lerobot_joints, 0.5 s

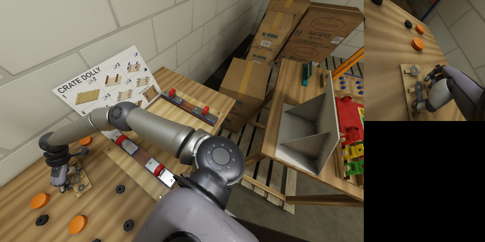R joints 89 0 66 52 -36 -59 -82, 497 146 23, 0 0 -100, -42 91 0, 19, tips 13 17 91, 14 61 91, 6 37 62, -8 34 55. Torso joints 736. Base. Head -54 57. Camera 92 -57 595, 31 -44 -84, -81 -58 0
{"j1.pos": 88.9, "j2.pos": -0.2, "j3.pos": 65.8, "j4.pos": 52.2, "j5.pos": -36.2, "j6.pos": -59.3, "j7.pos": -82.3, "grip.pos": 24, "thumb_x.pos": 13.5, "thumb_y.pos": 17.1, "thumb_z.pos": 90.6, "index_x.pos": 13.7, "index_y.pos": 61.5, "index_z.pos": 91.5, "middle_x.pos": 5.5, "middle_y.pos": 36.7, "middle_z.pos": 62.4, "ring_x.pos": -8.3, "ring_y.pos": 33.6, "ring_z.pos": 55.3, "t1.pos": 735.5, "forward.pos": 0.0, "left.pos": 0.0, "turn_left.pos": 0.0, "pan.pos": -54.3, "tilt.pos": 57.3}

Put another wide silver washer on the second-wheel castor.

{"j1.pos": 87.6, "j2.pos": -0.8, "j3.pos": 65.5, "j4.pos": 50.8, "j5.pos": -36.2, "j6.pos": -59.0, "j7.pos": -83.3, "grip.pos": 23, "thumb_x.pos": 14.0, "thumb_y.pos": 19.6, "thumb_z.pos": 90.6, "index_x.pos": 14.1, "index_y.pos": 59.0, "index_z.pos": 91.4, "middle_x.pos": 5.5, "middle_y.pos": 36.8, "middle_z.pos": 61.9, "ring_x.pos": -8.3, "ring_y.pos": 33.7, "ring_z.pos": 54.7, "t1.pos": 735.5, "forward.pos": 0.1, "left.pos": 0.0, "turn_left.pos": 0.0, "pan.pos": -54.2, "tilt.pos": 57.2}
